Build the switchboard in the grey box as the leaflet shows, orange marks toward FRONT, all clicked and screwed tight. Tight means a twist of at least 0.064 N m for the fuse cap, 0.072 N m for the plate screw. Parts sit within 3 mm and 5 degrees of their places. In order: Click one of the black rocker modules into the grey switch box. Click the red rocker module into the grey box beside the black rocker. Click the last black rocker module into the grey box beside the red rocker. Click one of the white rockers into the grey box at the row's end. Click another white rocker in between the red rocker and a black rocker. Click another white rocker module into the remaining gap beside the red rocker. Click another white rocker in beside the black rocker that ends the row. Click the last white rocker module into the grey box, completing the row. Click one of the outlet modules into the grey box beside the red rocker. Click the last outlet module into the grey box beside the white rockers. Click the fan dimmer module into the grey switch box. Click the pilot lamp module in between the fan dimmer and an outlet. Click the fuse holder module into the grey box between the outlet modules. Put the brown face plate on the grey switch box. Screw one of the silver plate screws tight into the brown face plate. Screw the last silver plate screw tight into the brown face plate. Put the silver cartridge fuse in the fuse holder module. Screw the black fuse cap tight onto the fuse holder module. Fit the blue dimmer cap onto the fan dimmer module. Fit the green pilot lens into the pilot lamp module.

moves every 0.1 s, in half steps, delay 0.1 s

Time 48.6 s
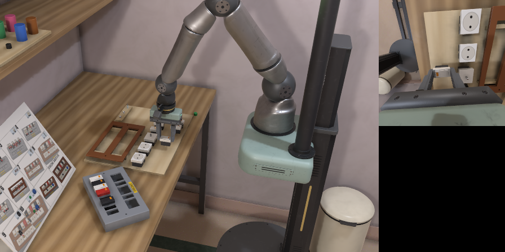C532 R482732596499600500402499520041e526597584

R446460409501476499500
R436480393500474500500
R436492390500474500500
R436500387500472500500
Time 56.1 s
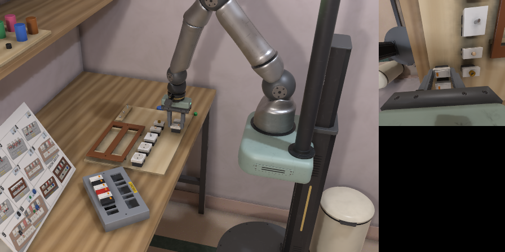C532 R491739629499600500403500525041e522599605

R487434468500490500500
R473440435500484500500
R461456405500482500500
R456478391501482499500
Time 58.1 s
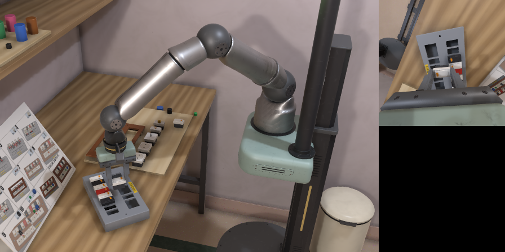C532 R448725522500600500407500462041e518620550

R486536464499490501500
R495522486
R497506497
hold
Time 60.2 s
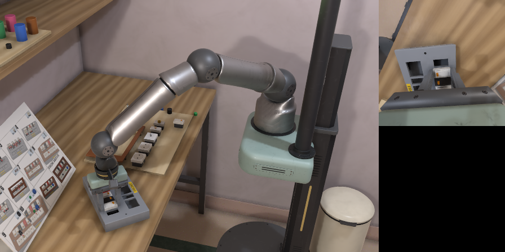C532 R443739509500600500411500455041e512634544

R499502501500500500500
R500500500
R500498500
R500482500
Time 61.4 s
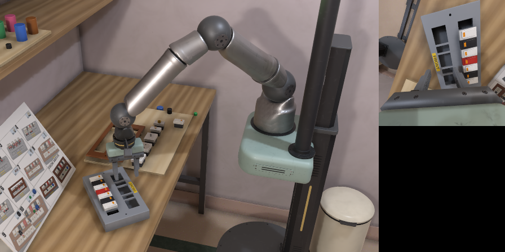C532 R454730538499600500405500468055e519613556

R545500619500520500500
R546500618501520499500
R546500618501520499500
R545500619500520500500
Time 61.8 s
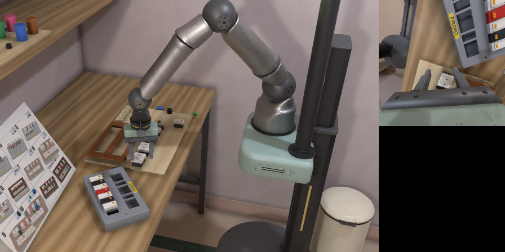C532 R463730561499600500402499481055e523604568

R544500618499522499500
R545500616500522497500
R546500618501520499500
R546500618500520500500
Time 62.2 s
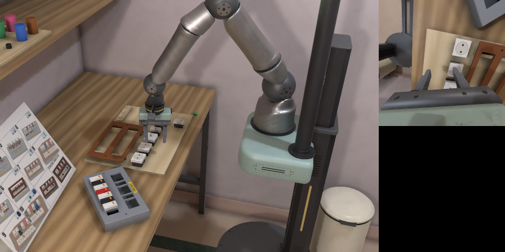C532 R475730591500600500400500499055e526598581

R545500619500520500500
R545500619501518499500
R546502618501516499500
R544504615500514500500
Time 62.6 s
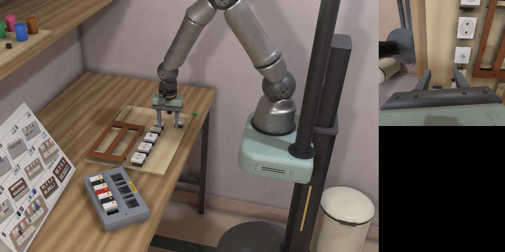C532 R485730617500600500401500514055e528595594

R541508606500512500500
R529516579500510500500
R518520549501510499500
R509514524
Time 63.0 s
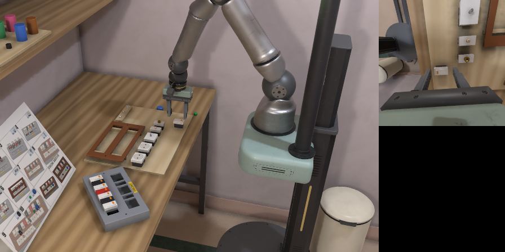C532 R493733637500600499403500523055e528595607

hold
hold
hold
hold
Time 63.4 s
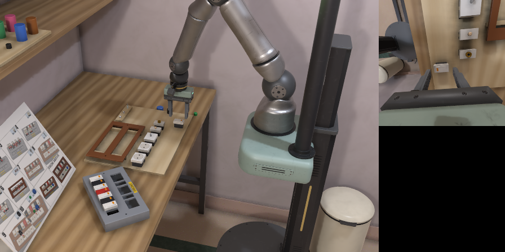C532 R493734639500600500403500524055e526597609

R501512499
R501526499
R500532500499502501500
R501528499
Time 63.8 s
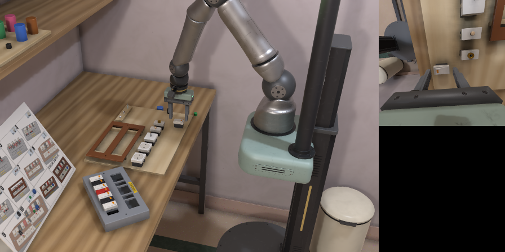C532 R494738639500600500403500524055e525598610

R503516500
R500504500501500501460
R499500501501500501460
R500500500500500500460
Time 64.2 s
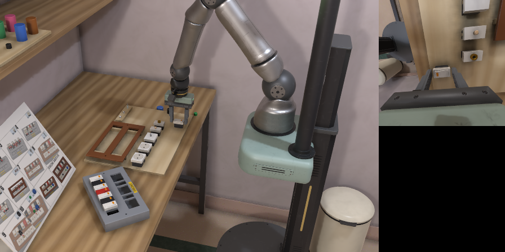C532 R494740639499600500403499525041e523600613

R500500500500500500490
R500498500500500500490
R500488500500500500490
R500474497500498500500
R496452484500494500500
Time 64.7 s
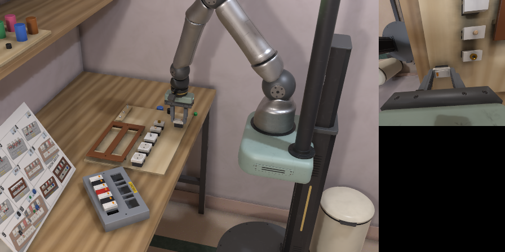C532 R494739639499600500403499525041e523599612

R489434467500490500500
R477440434499486499500
R466458404499484499500
R458478387501484499500
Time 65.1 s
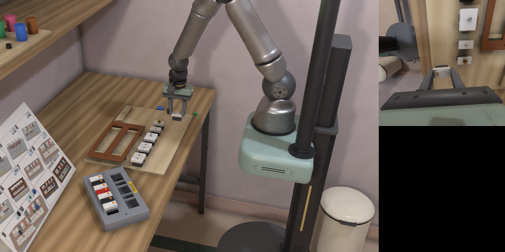C532 R491727631499600500402499518041e532592603

R459492382500484500500
R458500381500484500500
R458500384500484500500
R458500381499482501500
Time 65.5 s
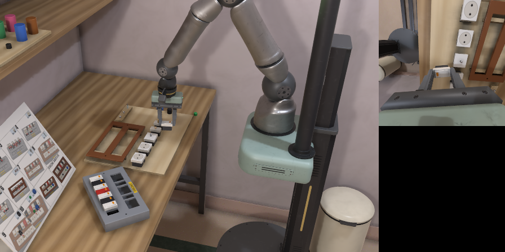C532 R482724606500600500400500506041e532592589

R459500382499482501500
R459500382500482500500
R458500381500480500500
R458500381500480500500
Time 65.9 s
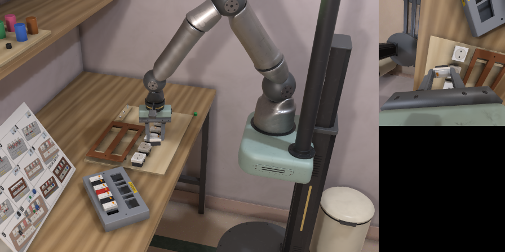C532 R474724583499600500400499494041e530596577

R459500382500482500500
R459502382500482500500
R459500382499482501500
R458500384499482501500
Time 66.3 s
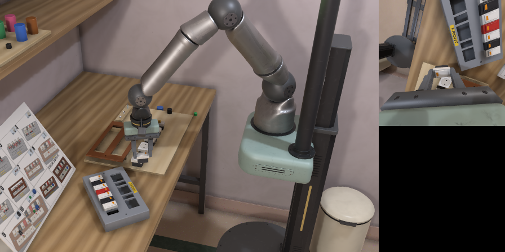C532 R463724553500600501403500477041e526602565

R458500384500484500500
R458502381500484500500
R459504382499486501500
R459512388499488501500
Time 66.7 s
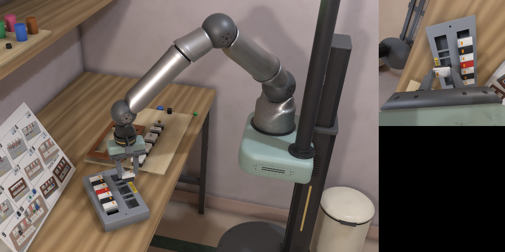C532 R454724527500600501406500465041e522612554

R464522400499488499500
R476534430499488501500
R486536461499490501500
R495522486
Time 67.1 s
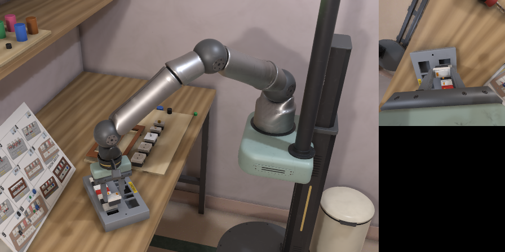C532 R447728507501600501410501457041e516627544

hold
hold
hold
R499504499
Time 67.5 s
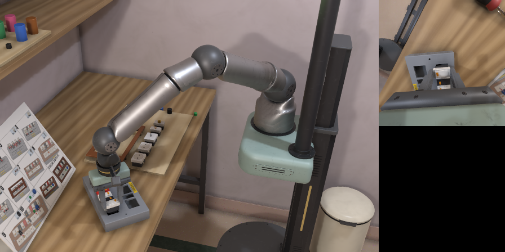C532 R446732504500600500411500454041e515630543

R499508499
R500510500
R500510500
R500514500
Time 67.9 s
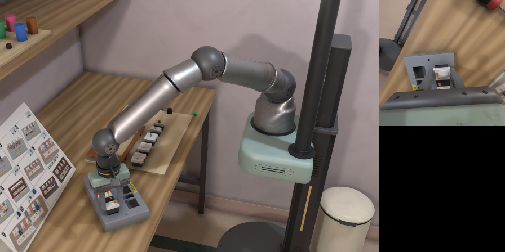C532 R446733504500600500411500454041e515631543

R500520500
R500522500
R500524500
R500528500
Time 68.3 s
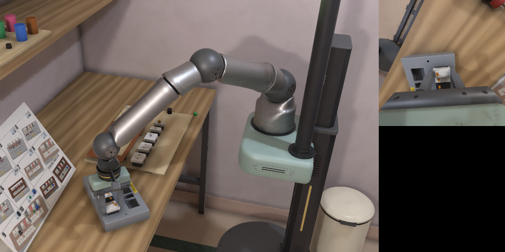C532 R446737504500600500411500454041e514633542

R500530500
R500530500
hold
hold
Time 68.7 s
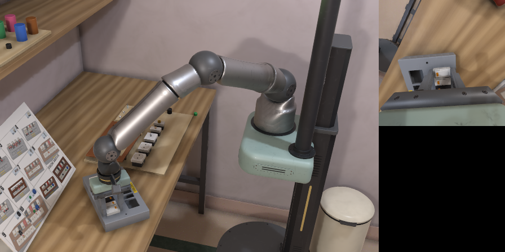C532 R446739504500600500411500455041e513634542

R500512500
R500504500500500500510
R500502500
R500500500
hold
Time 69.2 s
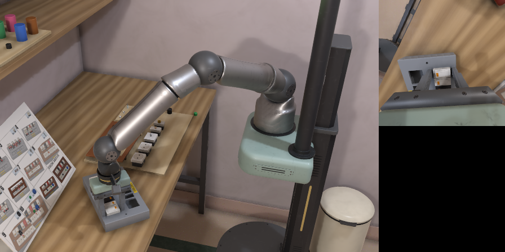C532 R446739504500600500411500455051e513634542

R500496500
R500482500
R501466504500498500500
R505462528500486500500
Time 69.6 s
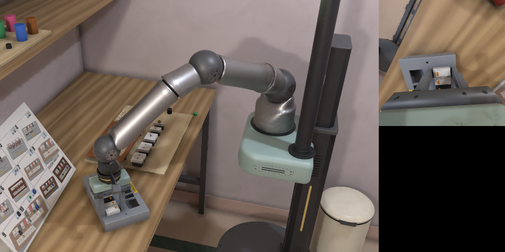C532 R446738504500600500411500455051e514633542

R509470557500474500500
R515480584500470500500
R519490603501470499509
R518496611501468499500
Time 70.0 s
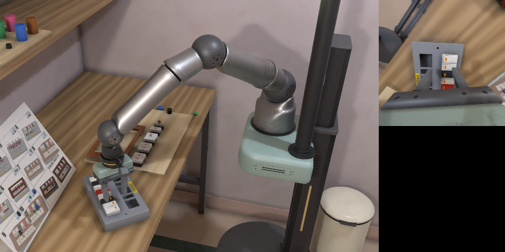C532 R447731512499600500418499443051e516623550

R518498614500464500500
R520498613500462500500
R520500610501460499500
R520500610501464499500
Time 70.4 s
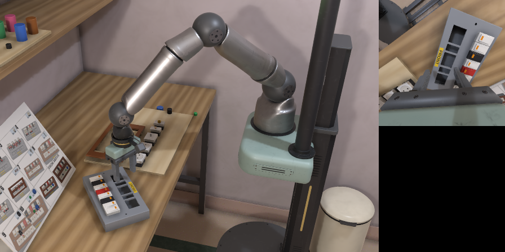C532 R452730540499600500438499421060e516612564

R518502611500468500500
R519506605500470500500
R518510596501472499500
R511514568501474499500
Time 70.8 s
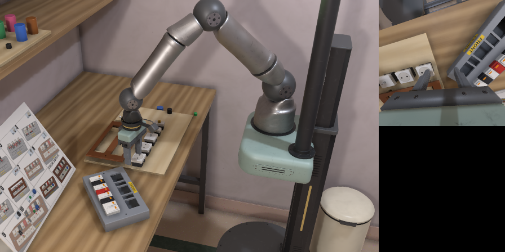C532 R456731564499600500461499408060e516606579

R507518543500480500500
R504514519500488500500
hold
R500500500
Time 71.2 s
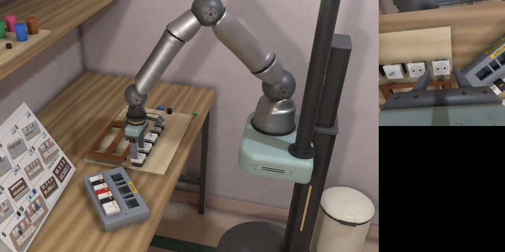C532 R458734575499600500475500403060e515606586

hold
R500502500
R500512500
R500524500
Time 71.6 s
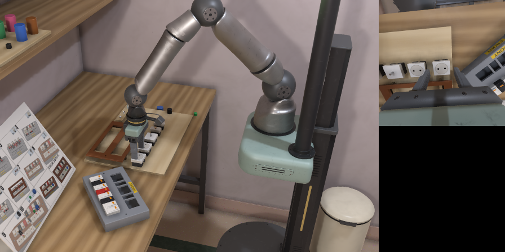C532 R458734575500600500476500403060e515606586

R501530501
R501526501
R500516500
R500504500501500499460
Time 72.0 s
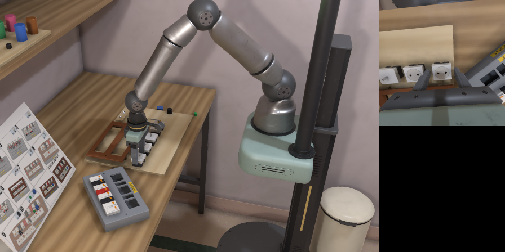C532 R459740575500600500476500403060e512609585

R500500500501500499460
R500500500500500500460
R500500500500500500490
R500498500500500500490
R499488499500500500490
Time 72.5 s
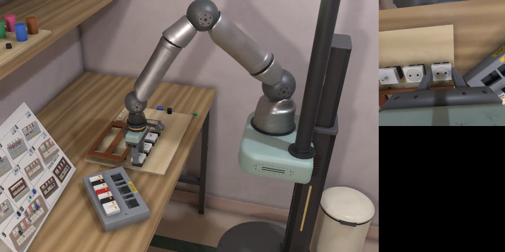C532 R459740575500600501476501403046e512609585

R499476496500498500500
R496458481500484500500
R494446462500466500500
R489454429500456500500
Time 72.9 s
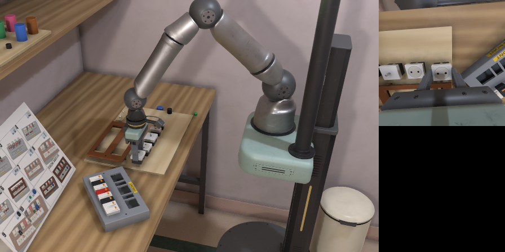C532 R458735573500600501481501402046e514607585

R485472402500454500500
R482488389500458500500
R483498388500464500500
R483504390500466500500
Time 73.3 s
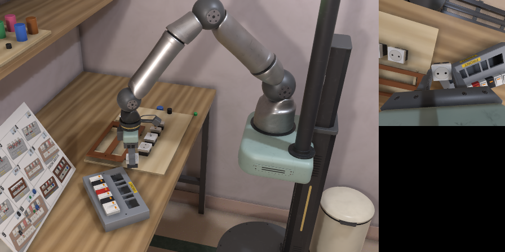C532 R455728554500600501514501401046e515607579

R484510400499466501500
R489516426497468500500
R493518454499472501500
R496512481499484501500
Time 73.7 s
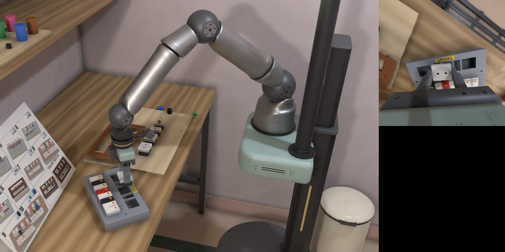C532 R452730533500600500539500408046e511614570

hold
hold
R500500500
hold
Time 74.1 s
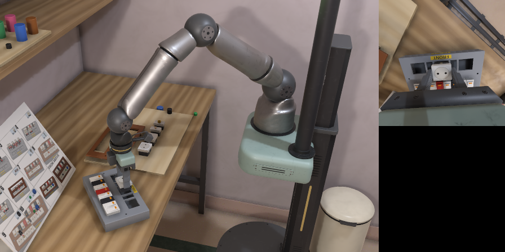C532 R451732530500600500545500411046e510616569

R500506500501500499500
R500512500
R500514500
R500512500
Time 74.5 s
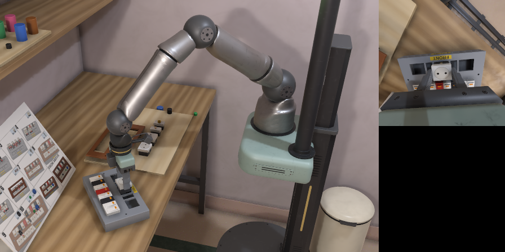C532 R451733530500600500545500411046e509617569

R500514500
R500518500
R500520500
R500522500
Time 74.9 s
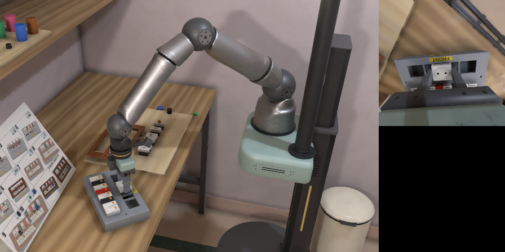C532 R451737530500600500545500411046e508619568

R500526500
R500526500
R500526500
R500528500
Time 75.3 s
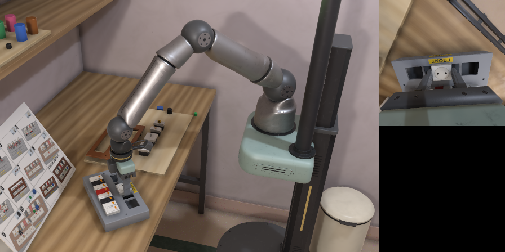C532 R451739530500600500545500411046e507621568

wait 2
R500516500
R500506500500498500510
R500504500500498500509
R500496500500500500500
R500478500
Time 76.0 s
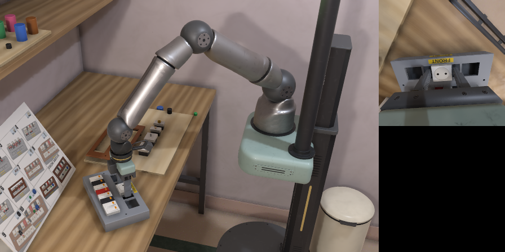C532 R451740530500600501546501411055e507621568

R501466504500504500500
R505464528500514500500
R510468558500526500500
R514476588500532500500
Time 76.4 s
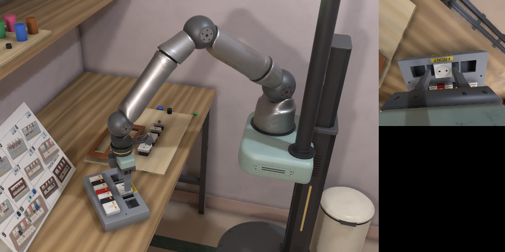C532 R452734533500600501542501409055e510616570

R518488608500532500505
R521496617500534500500
R522498616500536500500
R522500616500536500500
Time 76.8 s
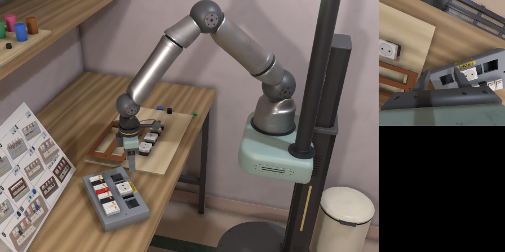C532 R456730555500600500517500402060e515607580

R521502614499534499500
R518506611500532500500
R517510601500528500500
R514514574500526500500
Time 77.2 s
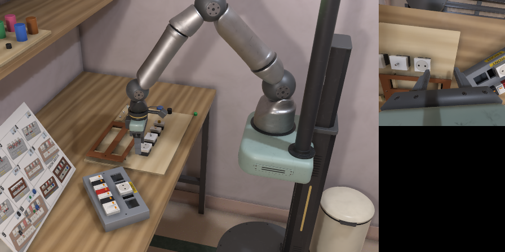C532 R460731580500600500491500400060e518603590

R508518547501522499500
R505514520501512499500
hold
hold
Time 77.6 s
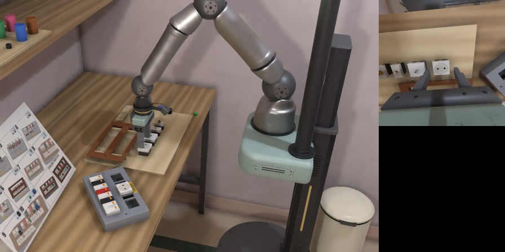C532 R463734591500600500476500403060e517603595

hold
hold
hold
R500514500
R500526500
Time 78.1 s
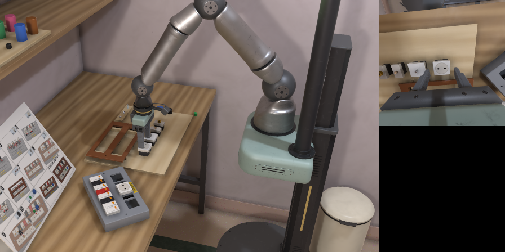C532 R463734592500600500476500403060e517603595

R500530500
R501526499
R501516499
R501506501500500500460
